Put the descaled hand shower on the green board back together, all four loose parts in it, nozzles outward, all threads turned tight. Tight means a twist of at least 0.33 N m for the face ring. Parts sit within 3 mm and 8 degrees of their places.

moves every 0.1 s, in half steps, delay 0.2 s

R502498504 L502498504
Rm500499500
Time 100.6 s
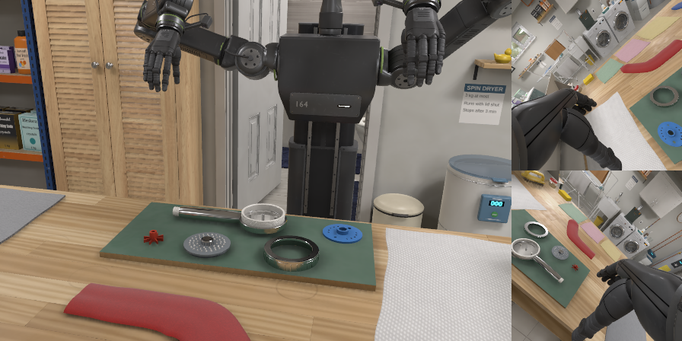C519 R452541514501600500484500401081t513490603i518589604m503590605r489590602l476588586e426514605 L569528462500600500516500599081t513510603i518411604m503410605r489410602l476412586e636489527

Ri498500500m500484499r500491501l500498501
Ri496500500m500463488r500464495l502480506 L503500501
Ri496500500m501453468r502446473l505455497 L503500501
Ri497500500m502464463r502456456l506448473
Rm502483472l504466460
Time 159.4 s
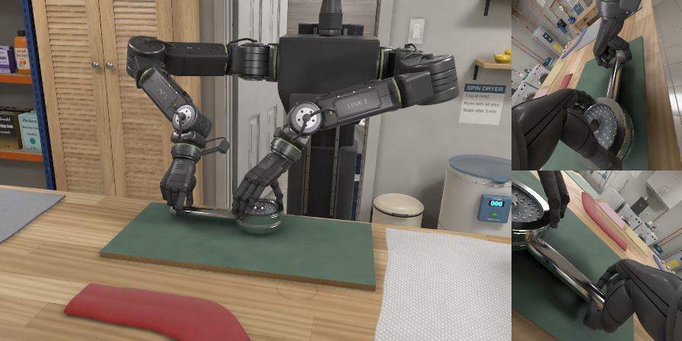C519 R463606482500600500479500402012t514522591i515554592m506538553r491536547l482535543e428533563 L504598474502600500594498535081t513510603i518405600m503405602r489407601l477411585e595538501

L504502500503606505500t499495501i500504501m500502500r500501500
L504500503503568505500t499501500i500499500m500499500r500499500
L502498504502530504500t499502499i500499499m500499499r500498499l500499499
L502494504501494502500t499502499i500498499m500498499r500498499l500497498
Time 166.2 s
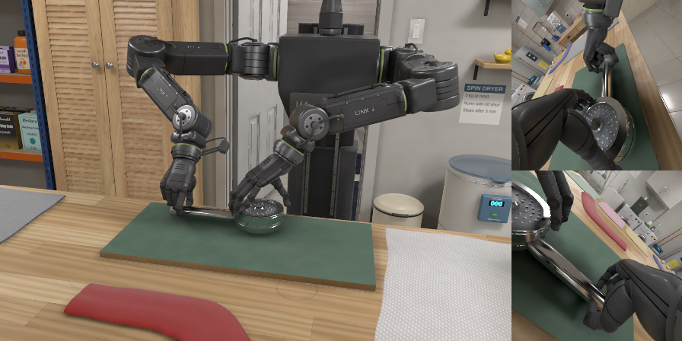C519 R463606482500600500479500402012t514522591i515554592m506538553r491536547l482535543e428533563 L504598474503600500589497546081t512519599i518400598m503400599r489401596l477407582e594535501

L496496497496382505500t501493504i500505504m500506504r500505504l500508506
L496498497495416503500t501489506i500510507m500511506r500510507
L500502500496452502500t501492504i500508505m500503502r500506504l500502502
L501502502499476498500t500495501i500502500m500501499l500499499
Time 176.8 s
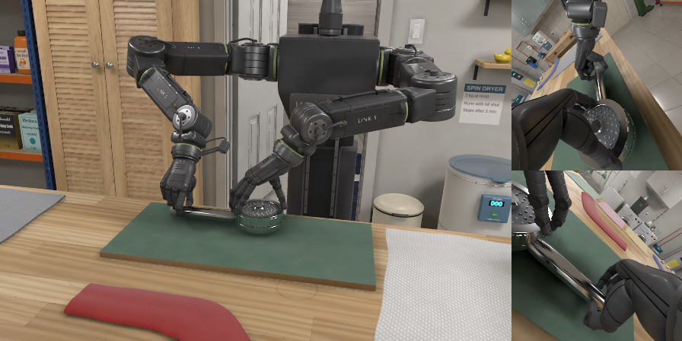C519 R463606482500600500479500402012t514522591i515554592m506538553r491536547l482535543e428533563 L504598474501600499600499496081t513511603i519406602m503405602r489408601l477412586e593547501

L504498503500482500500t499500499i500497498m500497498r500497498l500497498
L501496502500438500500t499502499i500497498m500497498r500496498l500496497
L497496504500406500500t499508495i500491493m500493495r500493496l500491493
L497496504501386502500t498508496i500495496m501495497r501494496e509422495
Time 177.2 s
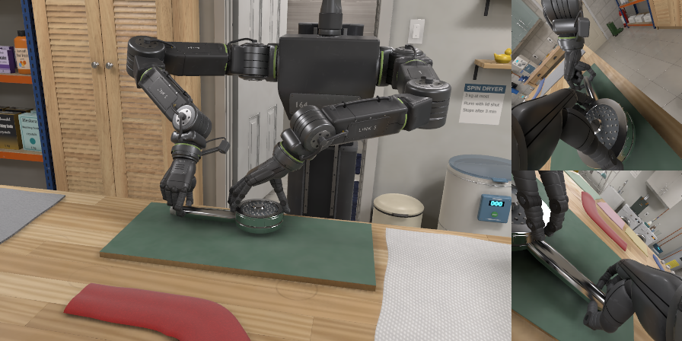C519 R463606482500600500479500402012t513522591i515554592m506538553r491536547l482535543e428533563 L504598474501600500599499488081t513513602i519402600m503402600r488406600l477411585e594545501

L497496506502378504500i500499498m501498498
L497496506500374504500t500503498i499503501m500502501l499497497
L495496503500372504500m500502502
L495496498497372504500
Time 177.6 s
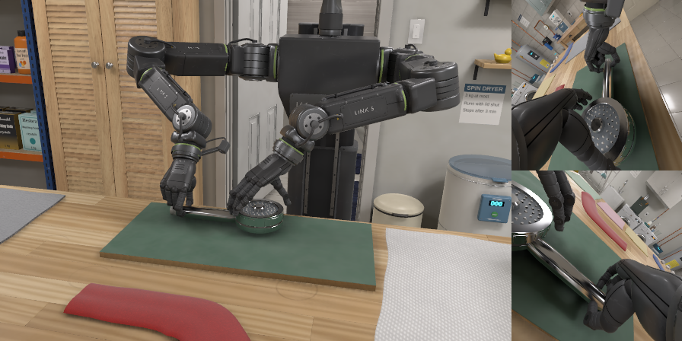C519 R463606482500600500479500402012t514522591i515554592m506538553r491536547l482535543e428533563 L504598474502600501588498547081t511520598i518398596m503397597r489399595l477403579e594534501

L496500497496384502500i500501501e426496514
L497506499496414502500
L500512500496446500500t500496503i500504503m500505504r500504503l500509507
L501512502t500490506i500509506m500511506r500510506
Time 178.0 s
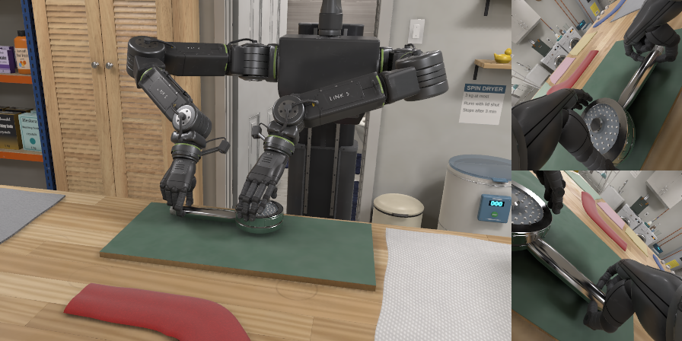C519 R463606482500600500479500402012t513522591i515554592m506538553r491536547l482535543e428533563 L503598474500600501540499592081t512522597i518400597m503399599r489399595l477404580e584532503

Lt500489506i500512507m500513506r500511506
L503504501500496500500t500491504i500506503m500507503r500510504
Lt501491503i500508503m500502500
Lt501477505i499513504m500505500r500499500
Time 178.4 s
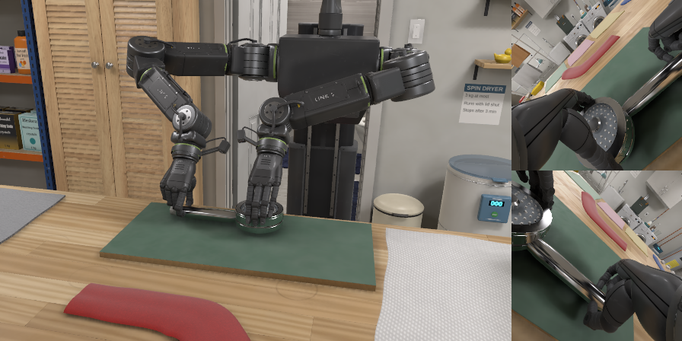C519 R463606482500600500479500402012t513522591i515554592m506538553r491536547l482535543e428533563 L502599474500600499525501597081t512516601i518404601m503406604r489408601l477414587e581533503

Lt501464505i499520505m500508500r501505502
Lt501461504i498522506m500510501r501503501
Lm500511502r501504501
L504504503502502499500m500512502r501505501
L504504503502510499500i498522505
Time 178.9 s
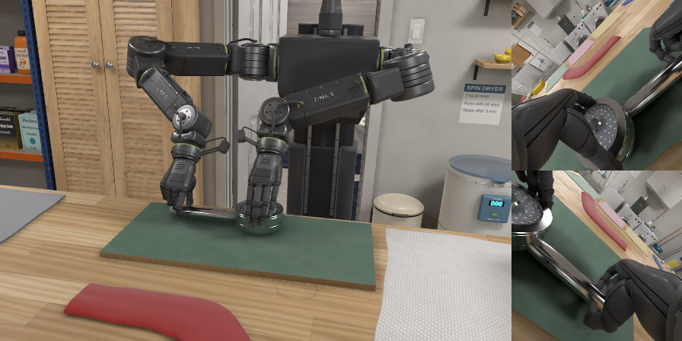C519 R463606482500600500479500402012t513522591i515554592m506538553r491536547l482535543e428533563 L502599474500600499524501597081t513512602i518405602m503406603r489408601l477414587e581533503

L504504503502520499500
L504506503502532499500
L504506503500542500500t498464503m501512502r502504501
L504504503500548500500t497467504i499519506
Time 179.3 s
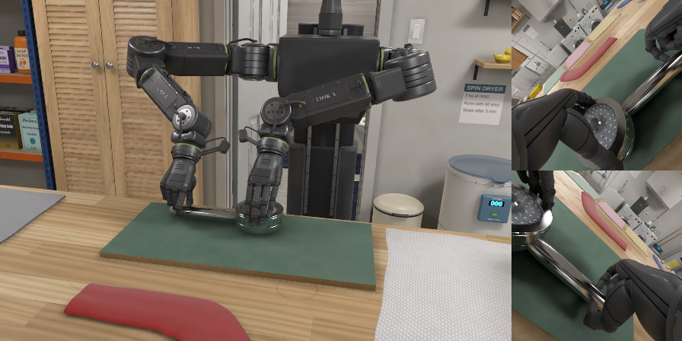C519 R463606482500600500479500402012t513522591i515554592m506538553r491536547l482535543e428533563 L502599474500600500533500595081t514512602i518405601m503406603r489409601l477414587e583533503

L504504503501552502500t494472504i500517505m502510502r502503501
L504504503501552502500t493475504i500516505m503509502r501502501e533502494
L506506503500552500500t496473504i499517505r501503501
L506504503500552500500t498465504i499520505m501512502r500505501
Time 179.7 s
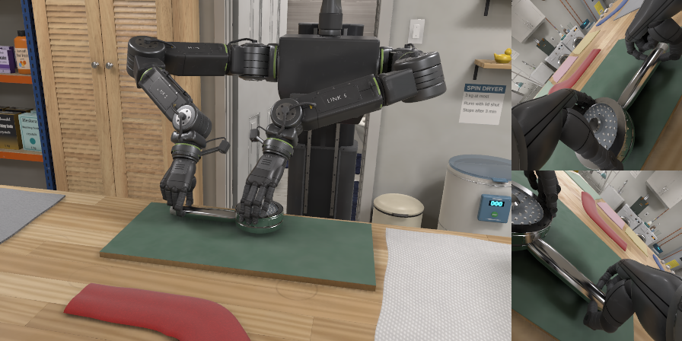C519 R463606482500600500479500402012t513522591i515554592m506538553r491536547l482535543e428533563 L502599474500600500556500583081t512513602i518405602m503406603r490408601l477414587e588534502

L505506504500554500500t495464503r501505501
L501500502500496500500t489465503i502522506m504512502r501504501
Lt483466502i502523506m507513502r502508502
Lt479466501i503523506
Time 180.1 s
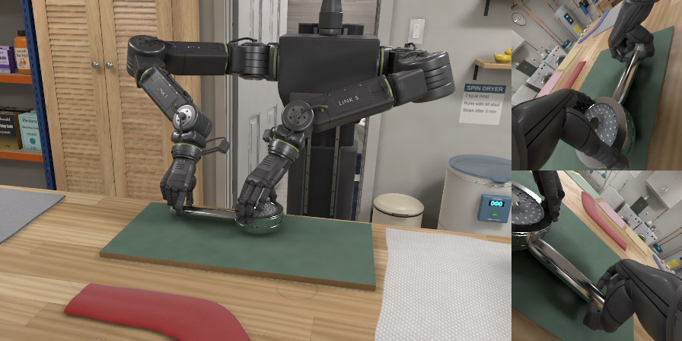C519 R463606482500600500479500402012t514521591i515554592m506538553r491536547l482535543e428533563 L503599474500600500571500571081t522511603i515404601m499406603r488410601l477414587e591533501

Lr502504501
hold
Rt499514494i503484491 Lt493472504i500516505m502510502r501503501
R502498499t499505498i501493497 L505500502t496490503i500506503m501504501r500502501
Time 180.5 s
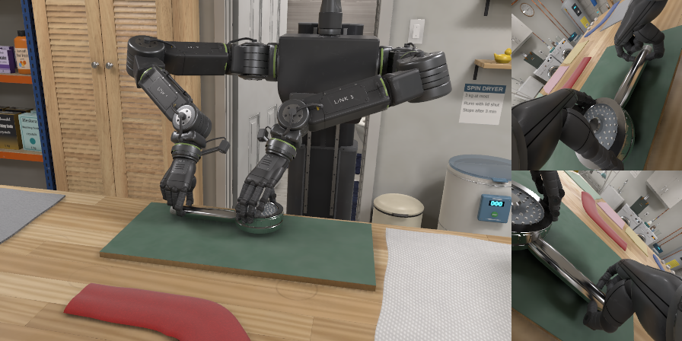C519 R463606482500600500479500402012t514521591i515554592m506538553r491536547l482535543e428533563 L503599474500600499563500577081t514512602i518406602m502406603r491408601l477414587e590533501

R501496502t500499500i500501500 L504498503t501500500i499500500m500500499r499500500
R503496501 Lt500501499i500500499m500499499r499500499
Rt500498500i500502500 L504498503t499501499i500499499m500498499r500499499l500498499
Rt499497500i499503500 Lt499502499i500499499m500498499r500498498l500497498
R501496502t499495500i499506500m500500501r500500501l500500501 L504496503t499505497i500496497m500495497r500495497l500494496
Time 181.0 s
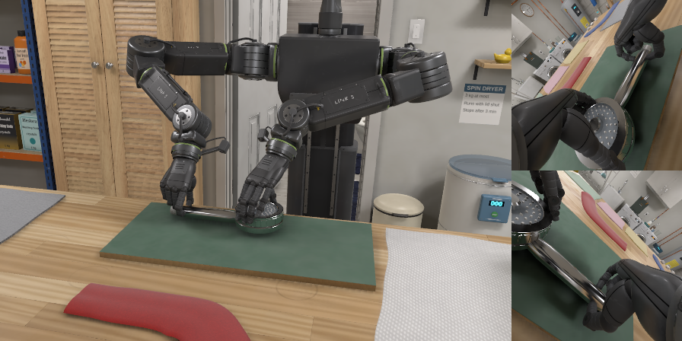C519 R463606482500600500479500402014t514520592i515555592m506538553r491536547l482535543e428532563 L503599474500600500564500577081t516515602i518403600m502404602r490407600l477414587e590533501

R501486502t499492500i499509500m500499504r500498503l500500502 L503486501t497507496i500495496m501495496r500493496l500490492
R501474502t500496499m500500505r500499503l500499502 L503474501i500497497m501497497
R502452504m500500505r500498505l501498505 L504452503t496503498i500499500r500496498
R501432506m500500505l500499503 L507432505t500501499i500501501m501500500l499495496e508460502
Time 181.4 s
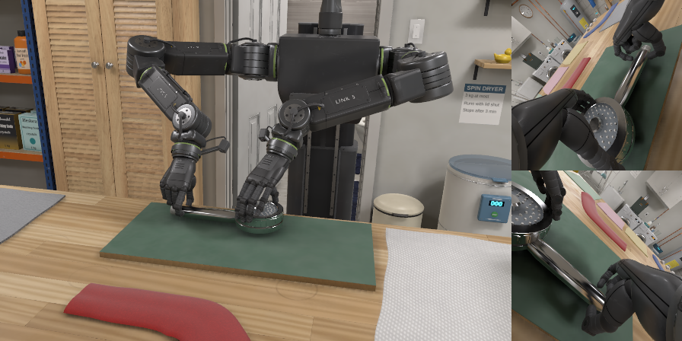C519 R463605482500600500479500402024t513514592i514563592m506537555r491535549l481535544e428532564 L503598474500600499565500576081t514520599i518399597m502399599r490402597l477408583e591533501

R493412517r500500503l500500503 L516412512500504500500l499497498e522446504
R486400525t500501500m500499503r500500502l500500501 L526400520500506500500l499497498e537440505
R481400533l501500501 L534400525500508500500e544444506
R479410534l501500501 L534408525501510502500e545450508
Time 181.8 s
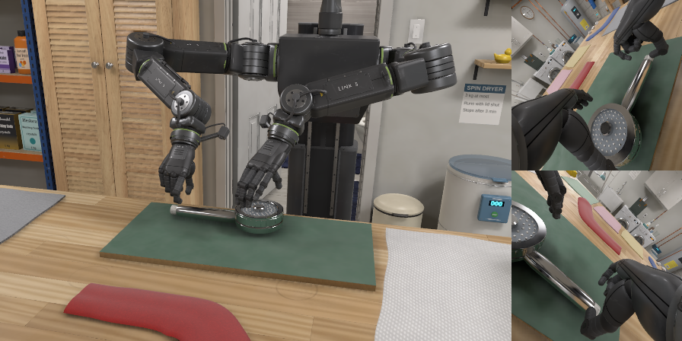C519 R462594483500600499479499402025t513513591i514565592m506537561r491534553l481533548e426528569 L504588474500600499565500576081t513522597i518400598m503399599r490399596l477403579e594525502

R484426529r500500501 L530426523
R487444523503500501500l500500501 L525446516502506499500
R492466515 L517466511502504499500
R498482508
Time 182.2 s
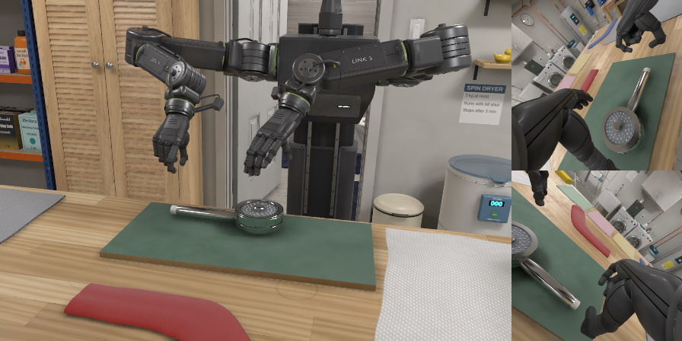C519 R459580488500600499479499402024t513514591i514565592m506536562r491534555l482533549e424527576 L509574478499600499569501573081t513522597i518400598m503399599r490399596l477403579e601518503

R500492504
hold
hold
hold
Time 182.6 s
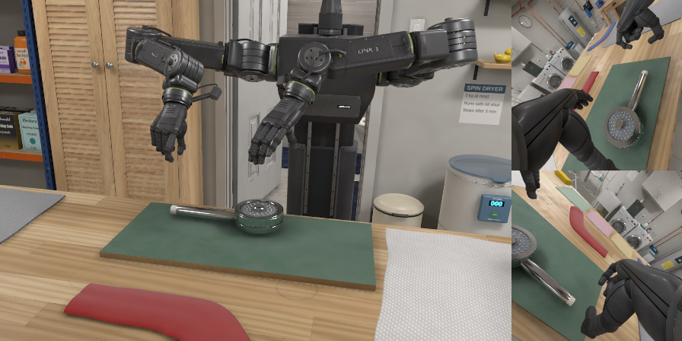C519 R458577489500600500479500402024t513514591i514565592m506536562r491534555l482533550e424526577 L510571479500600500570500572081t513522597i518400598m503399599r490399596l477403579e602517503

hold
hold
hold
hold
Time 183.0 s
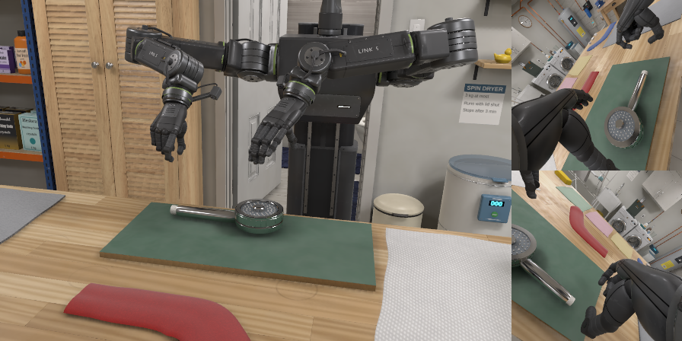C519 R458577489500600500479500402024t513514591i514565592m506536562r491534555l482533550e424526577 L510571479500600500570500572081t513522597i518400598m503399599r490399596l477403579e602517503

hold
hold
hold
hold
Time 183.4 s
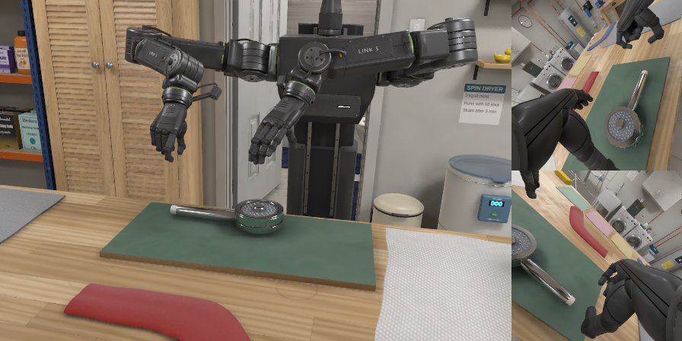C519 R458577489500600500479500402024t513514591i514565592m506536562r491534555l482533550e424526577 L510571479500600500570500572081t513522597i518400598m503399599r490399596l477403579e602517503

done
